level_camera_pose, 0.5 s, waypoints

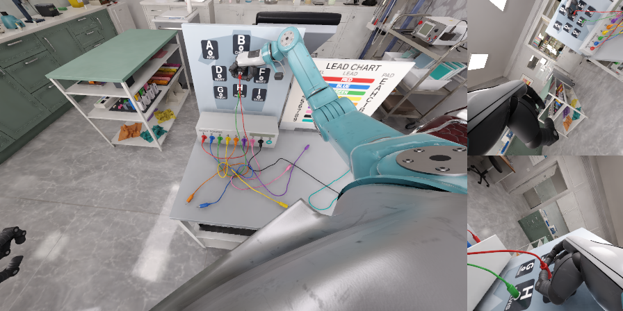R 22 309 643, -29 88 38, -94 -34 8, 2, tips 17 35 106, 19 58 108, 6 46 62. L -488 416 53, -25 83 49, -3 50 -86, 13, tips 18 -27 107, 17 -67 108, 7 -43 74. Base. Head -33 52. Camera 598, 0 79 62, 100 0 0
R505577411471588538406466508002t500500500i500500500m500500500 L378604263475583549497550414013t500500500i500500500m500500500 B500500500 E500500

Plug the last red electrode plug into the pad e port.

R506577413472588539406466509000t501508496i501492495 L378604263475583549497550414012
